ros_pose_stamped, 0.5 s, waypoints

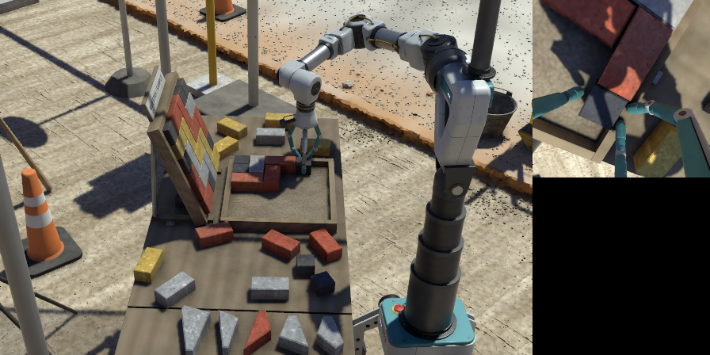R 420 -274 899, -1 -9 -100, -9 -99 9, 53, tips 0 -68 199, 14 7 199, -14 7 199. Base. Camera 646 1798 2288, -4 -82 -58, -100 5 0
pose: {position: {x: 0.4197, y: -0.2736, z: 0.8990}, orientation: {x: 0.998, y: -0.045, z: -0.002, w: 0.044}}
gripper: {position: 0.0533}
thumb: {thumb_x: 0.0000, thumb_y: -0.0676, thumb_z: 0.1991}
index: {index_x: 0.0141, index_y: 0.0071, index_z: 0.1985}
middle: {middle_x: -0.0140, middle_y: 0.0071, middle_z: 0.1985}
base: {forward: 0.0000, left: 0.0000, turn_left: 0.000}

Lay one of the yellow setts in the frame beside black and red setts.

pose: {position: {x: 0.4194, y: -0.2786, z: 0.9240}, orientation: {x: 0.998, y: -0.045, z: -0.002, w: 0.040}}
gripper: {position: 0.0503}
thumb: {thumb_x: 0.0000, thumb_y: -0.0649, thumb_z: 0.1993}
index: {index_x: 0.0131, index_y: 0.0078, index_z: 0.1997}
middle: {middle_x: -0.0136, middle_y: 0.0070, middle_z: 0.1985}
base: {forward: 0.0000, left: -0.0005, turn_left: 0.000}
